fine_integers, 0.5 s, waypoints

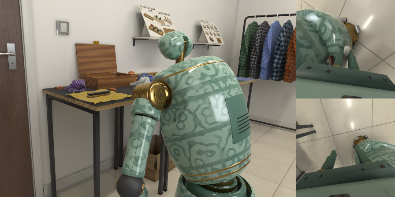R 232 -320 466, 0 1 -100, -100 -1 0, 60. L 177 180 266, -41 -13 -90, 86 28 -43, 16. Base. Camera -356 868 1094, 64 -73 -22, -75 -67 4
23232,-32034,46636,-22286,22034,204,5983,17671,17998,26638,-16651,-22963,5133,1567,0,0,0

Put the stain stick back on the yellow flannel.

23236,-32028,46646,-22287,22034,200,5983,17991,18025,28160,-16654,-22959,5133,980,-25,0,0
